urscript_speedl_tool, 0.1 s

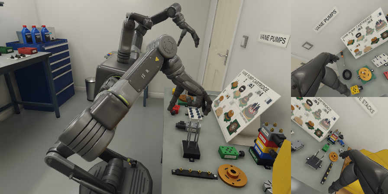R 154 277 520, 0 100 0, 100 0 -9, 96, tips 15 -12 123, 23 105 124, 6 106 125, -10 39 69, -21 39 62. L 272 147 1143, 0 100 0, -100 0 9, 96, tips 15 12 123, 21 -106 124, 4 -106 125, -13 -107 122, -28 -104 102. Base. Camera 530, 2 41 91, 100 -4 0

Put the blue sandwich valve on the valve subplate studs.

speedl(in_tool([-0.006, 0.063, -0.027, 0.01, 0.04, 0.09]), a=5) # right
rq_move(25) # right
set_thumb([0.000, 0.051, 0.005]) # right
set_index([0.005, -0.052, 0.002]) # right
set_middle([0.000, -0.052, 0.000]) # right
set_ring([0.000, 0.000, 0.000]) # right
set_little([0.000, 0.000, 0.000]) # right
speedl(in_tool([0.000, 0.000, 0.000, 0.00, 0.00, 0.00]), a=5) # left
rq_move(0) # left
set_thumb([0.000, 0.000, 0.000]) # left
set_index([0.000, 0.000, 0.000]) # left
set_middle([0.000, 0.000, 0.000]) # left
set_ring([0.000, 0.000, 0.000]) # left
set_little([0.000, 0.000, 0.000]) # left
set_base([0.000, 0.000, 0.00])
